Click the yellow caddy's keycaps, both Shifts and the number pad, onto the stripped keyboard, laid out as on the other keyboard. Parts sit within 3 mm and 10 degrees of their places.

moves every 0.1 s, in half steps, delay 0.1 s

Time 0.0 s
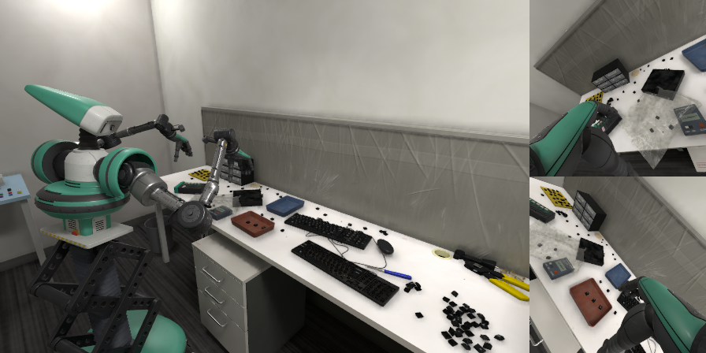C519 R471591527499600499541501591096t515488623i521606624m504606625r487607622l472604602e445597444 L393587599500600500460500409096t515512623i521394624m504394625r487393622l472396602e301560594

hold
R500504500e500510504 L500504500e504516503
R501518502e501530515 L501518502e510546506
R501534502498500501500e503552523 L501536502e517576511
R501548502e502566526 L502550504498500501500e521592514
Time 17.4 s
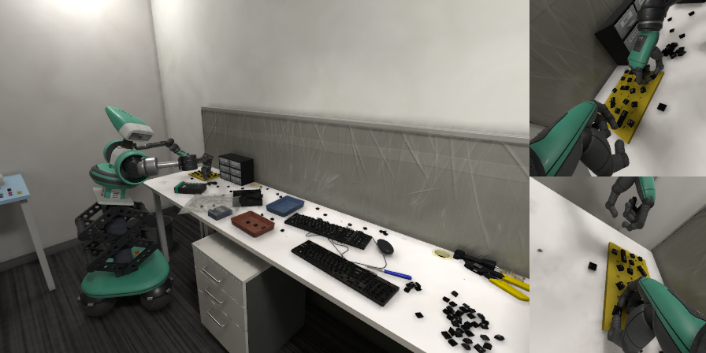C519 R384670739500600499460501592004t517532606i518560607m506543573r490540565l479539558e388606636 L344651767500600500403500475010t517471606i518436607m506457575r490460566l479461559e237616772

Rm500500497r500500497l501500497
Rt500503499i500496499m500500497r500500497
R500498500m500500497r500500497l500500498
R500486500m500500497l500501498
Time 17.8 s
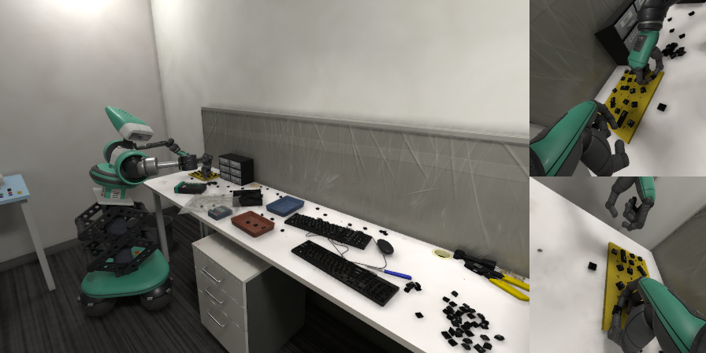C519 R384670739499600499460500592003t518533606i519560607m506543569r490540561l479539555e388606636 L344651767500600500403500475010t517471606i518436607m506457575r490460566l479461559e237616772

R499472498500502500500
R503462492500510500500m500501498r500501498
R506460481500522500500
R514466461500544500500m500501498l500501499e508442446
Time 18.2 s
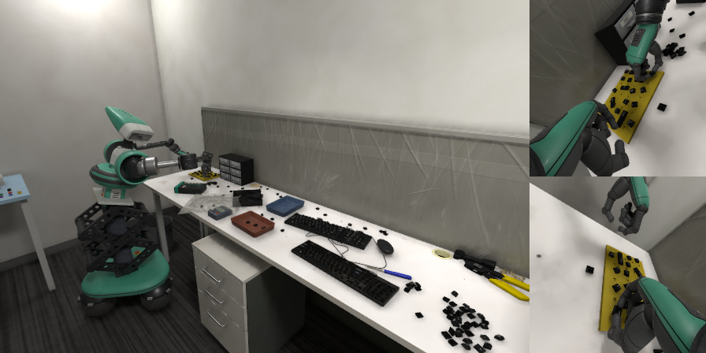C519 R384665738499600499463501593003t518533606i518559608m506544566r490540559l479540553e389603634 L344651767500600500403500475010t517471606i518436607m506457575r490460566l479461559e237616772

R521476444500566500500e504422433
R525480435500578500500r499501499e495416437
R525480435501580502500 L502498499
R527482434501580502500 L512500494
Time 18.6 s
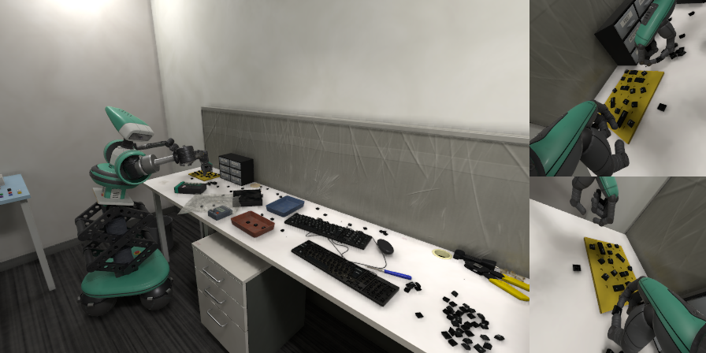C519 R389660728500600499505501600004t518533606i518559608m506545564r490541558l479541552e389589622 L344651767500600500403500475010t517471606i518436607m506457575r490460566l479461559e237616772

R527482434500582500500 L528500488
R527484434498582501500 L555504476
R527486434498582501500e490472476 L581506465
R529488434498582501500e497492481 L602510457
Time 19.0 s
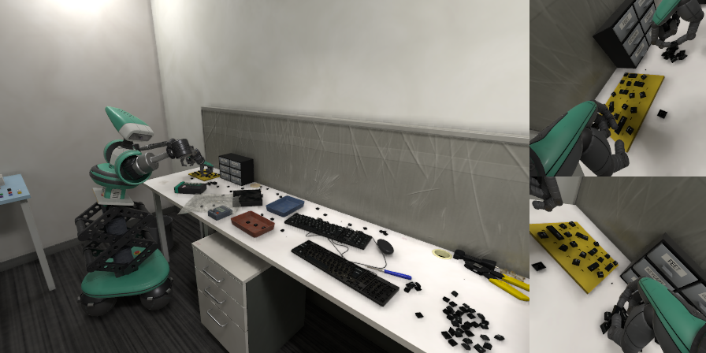C519 R394656714500600500559500581004t518533606i518559608m506545564r490541558l478541552e387579613 L350651764500600500403500475010t517471606i518436607m506457575r490460566l479461559e245619773

R529488434498582501500e502504486 L612512452
R528490432498582501500e501502493 L616520450
R528490432498582501500e497494504 L612524452
R527490434498582501500e496490506 L602530457
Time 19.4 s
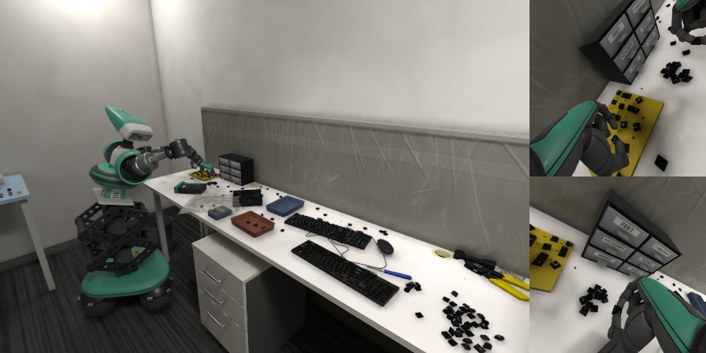C519 R400654700500600501594500534004t518533606i518559608m506545564r490541558l478541552e386578609 L373654755499600499403499475010t517471606i518436607m506457575r490460566l479461559e269623771

R527492434496582502500e498494510 L586534463
R526496433496582502500e499498512 L561532474
R526496433496582502500e501500506 L537522485
R526496433496582502500e502504508 L515512494
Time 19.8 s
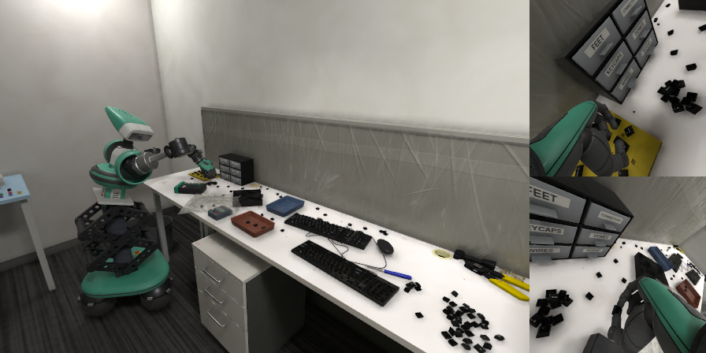C519 R406652687500600501599500484004t518533606i518559608m506545564r490541558l478541552e386577609 L390660747499600500403499475010t517471606i518436607m506457575r490460566l479461560e287625763

R526496433499582503500e503506501 L504504498
R524496434499580503500e504510498
R524496438497576504500e504512495
R518498452497560504500e504510498
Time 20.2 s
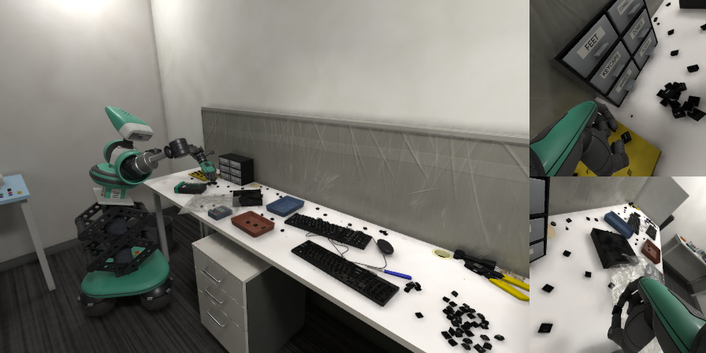C519 R412651672501600501568500427004t518533606i518559608m506545564r490541558l478541552e386578608 L393663746500600500403500475010t517471606i518436607m506457575r490460566l479461559e288626762

R511498469498540501500
R505498484
R502498495498506501500
hold
